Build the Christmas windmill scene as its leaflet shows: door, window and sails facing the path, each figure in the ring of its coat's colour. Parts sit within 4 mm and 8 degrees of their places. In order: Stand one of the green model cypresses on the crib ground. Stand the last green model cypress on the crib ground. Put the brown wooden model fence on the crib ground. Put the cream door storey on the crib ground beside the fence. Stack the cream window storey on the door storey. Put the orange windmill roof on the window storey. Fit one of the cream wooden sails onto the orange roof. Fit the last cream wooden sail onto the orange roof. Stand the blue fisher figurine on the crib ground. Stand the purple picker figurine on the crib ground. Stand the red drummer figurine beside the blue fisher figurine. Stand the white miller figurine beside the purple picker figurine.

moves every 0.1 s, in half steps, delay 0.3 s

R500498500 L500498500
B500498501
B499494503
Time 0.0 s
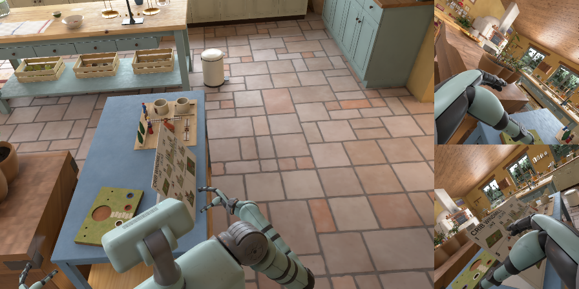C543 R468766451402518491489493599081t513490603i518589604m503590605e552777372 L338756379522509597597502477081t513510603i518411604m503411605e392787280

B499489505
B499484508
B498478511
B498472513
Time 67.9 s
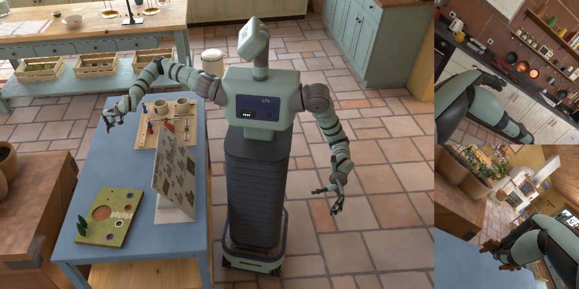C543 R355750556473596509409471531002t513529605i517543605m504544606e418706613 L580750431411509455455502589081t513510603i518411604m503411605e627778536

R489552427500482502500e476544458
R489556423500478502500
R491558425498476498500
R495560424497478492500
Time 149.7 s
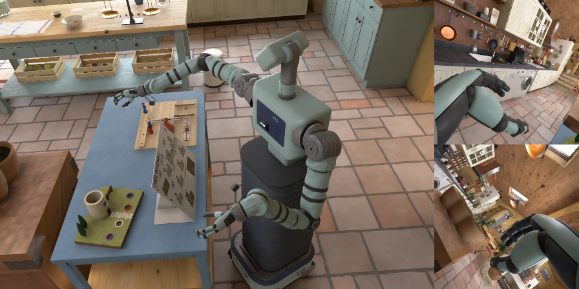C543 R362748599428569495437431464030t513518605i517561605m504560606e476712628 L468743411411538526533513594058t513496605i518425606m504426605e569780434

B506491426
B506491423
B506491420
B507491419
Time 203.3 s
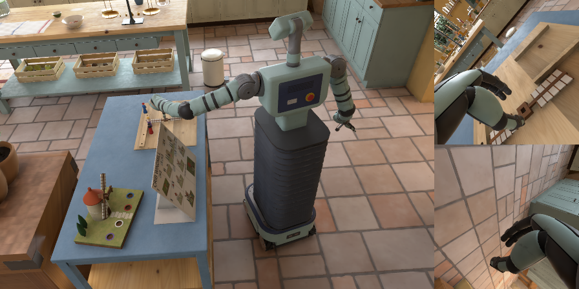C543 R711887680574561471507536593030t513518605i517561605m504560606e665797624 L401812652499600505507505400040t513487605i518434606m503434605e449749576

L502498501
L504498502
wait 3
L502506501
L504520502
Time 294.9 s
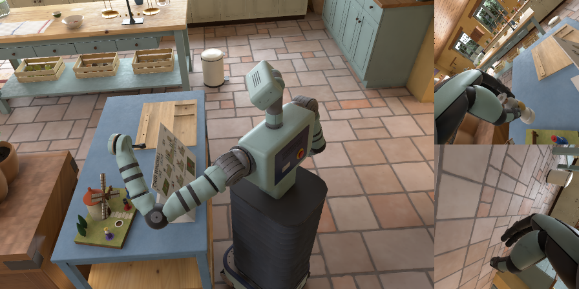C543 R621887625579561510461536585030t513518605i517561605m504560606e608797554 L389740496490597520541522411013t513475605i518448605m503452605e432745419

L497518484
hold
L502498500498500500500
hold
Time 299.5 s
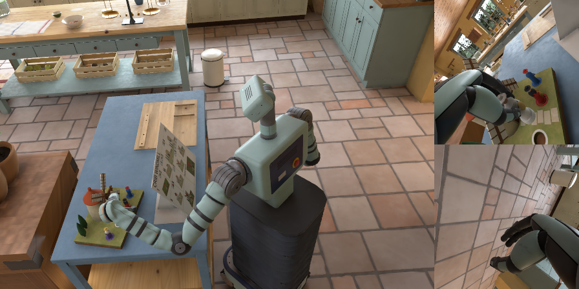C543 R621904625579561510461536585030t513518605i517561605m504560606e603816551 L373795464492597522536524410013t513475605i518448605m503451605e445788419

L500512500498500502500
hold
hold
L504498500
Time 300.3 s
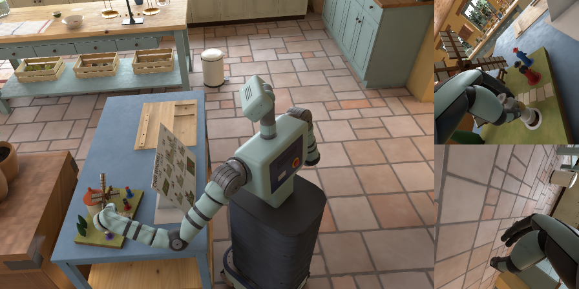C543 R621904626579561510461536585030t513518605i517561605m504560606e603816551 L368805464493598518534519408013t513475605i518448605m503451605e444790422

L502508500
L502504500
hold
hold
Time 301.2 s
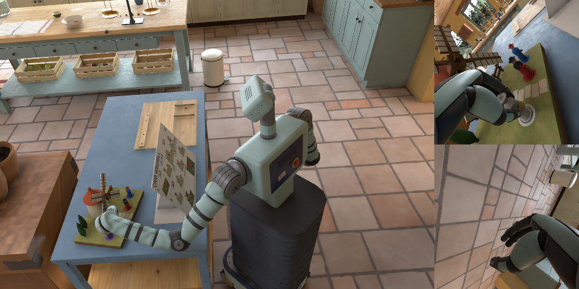C543 R621904626579561510461536585030t513518605i517561605m504560606e603816551 L369809463493598518534519408013t513475605i518447605m503451605e445791423

Lt500502500i500497500m500497500
Lt500505500i500495500m500493500
Lt500510500i500490500m500487500
Lt500510500i500490500m500486500
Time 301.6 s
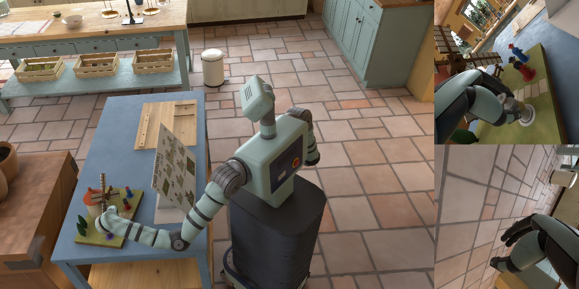C543 R621904626579561510461536585030t513518605i517561605m504560606e603816551 L369809463493598518534519408018t513478605i518445606m503449606e445791423

hold
hold
hold
hold
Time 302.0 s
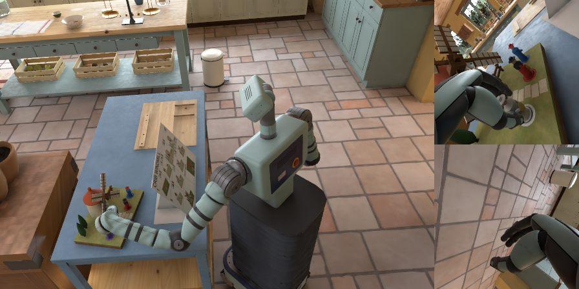C543 R621904626579561510461536585030t513518605i517561605m504560606e603816551 L369809463493598518534519408038t513486605i518436606m503436606e445791423

Lm501500500
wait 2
L502480500
L504464500t500502500i500497500m500497500
L506460500
L508458498502500500500
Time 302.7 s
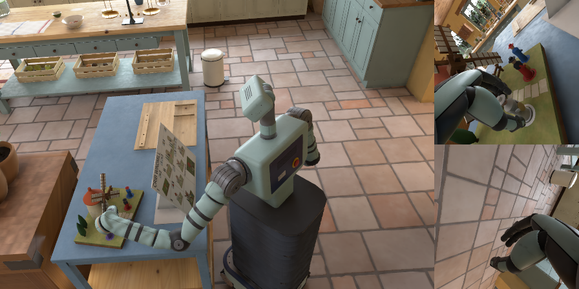C543 R621904626579561510461536585030t513518605i517561605m504560606e603816551 L369809463493598518534519408042t513489605i518434606m504433606e445791423

L522456497504500500500t500507500i500493500m500494500
L534452494508498502500t500503500i500498500m500498500e521502477
L541436490510498504500t500507500i500493500m500493500e521496471
L543418488t500503500i500497500m500497500e514476463
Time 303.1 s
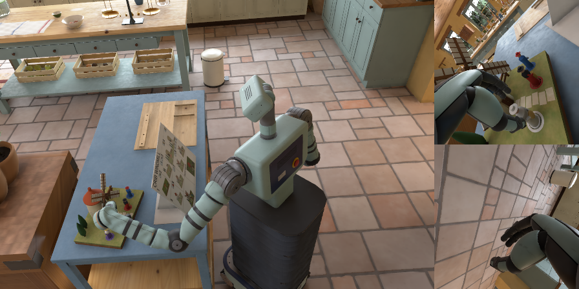C543 R621904626579561510461536585030t513518605i517561605m504560606e603816551 L370800463493598519534520408047t513490605i518431606m504431606e444788420

L540414494498502498500t500508500i500492500m500492500e502456460
L536420502492502496500t500512499i500489499m500488499e492446464
L528440507492502496500t500513498m500486499
L520460509i500492499
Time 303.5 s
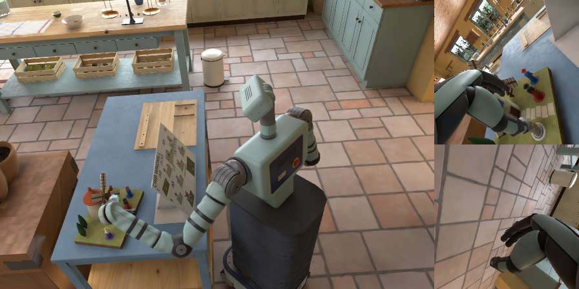C543 R621904625579561510461536585030t513518605i517561605m504560606e603816551 L379783461491597522534524409061t513497605i518424606m504424606e448783411

L510478506i500495499m500495500
hold
hold
hold
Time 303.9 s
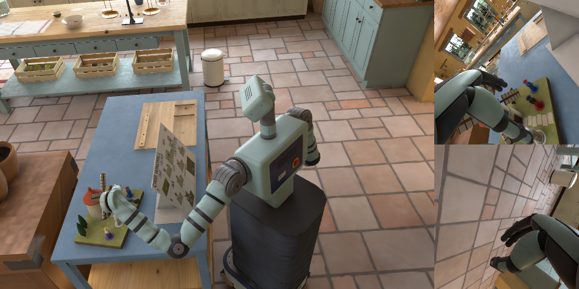C543 R621904626579561510461536585030t513518605i517561605m504560606e603816551 L384774463493598518534520408081t512509603i518412605m504411605e447776407

hold
hold
hold
hold
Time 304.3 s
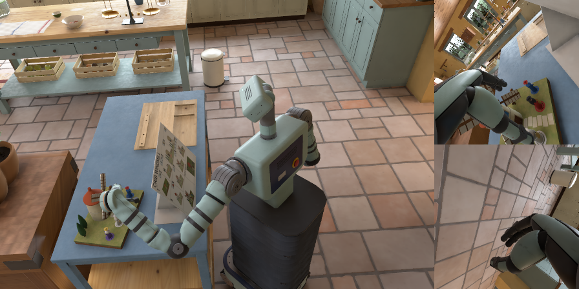C543 R621904625579561510461536585030t513518605i517561605m504560606e603816551 L384774463493598519534520408081t512510603i518412605m504410605e446776407

hold
hold
hold
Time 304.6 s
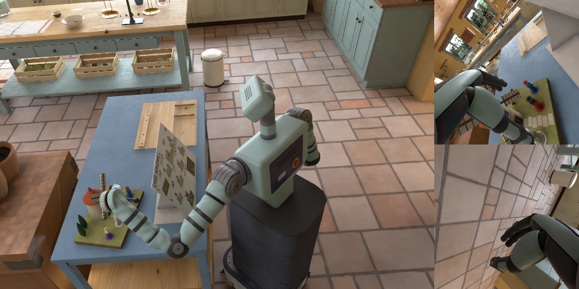C543 R621904625579561510461536585030t513518605i517561605m504560606e603816551 L384774463493598519534520408081t512510603i518412605m504410605e446776407

hold
hold
hold
hold
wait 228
done
